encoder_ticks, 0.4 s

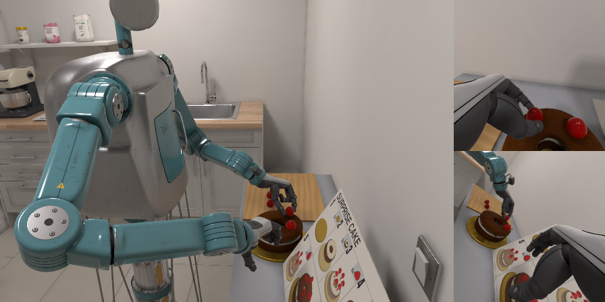R joints -2 64 -20 110 -80 34 126, 383 -262 187, 20 27 -94, 55 77 34, 68, tips 15 5 124, 21 89 125, 4 89 125. L joints 14 18 -47 98 -16 -60 105, 468 75 103, 34 -48 -81, -81 -58 0, 12, tips 15 -28 125, 15 -66 126, 7 -44 67. Torso joints 522. Base. Camera 381 -948 716, -10 93 -37, 100 9 -4
2027,2773,1824,3302,1138,2435,3486,68,15,5,124,21,89,125,4,89,125,2210,2257,1511,3163,1862,1365,3241,12,15,-28,125,15,-66,126,7,-44,67,522,0,0,2048

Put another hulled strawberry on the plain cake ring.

2027,2773,1824,3302,1139,2435,3486,69,15,5,124,21,89,125,4,89,126,2206,2253,1510,3150,1854,1376,3246,0,15,-30,124,15,-64,125,7,-44,67,522,0,0,2048
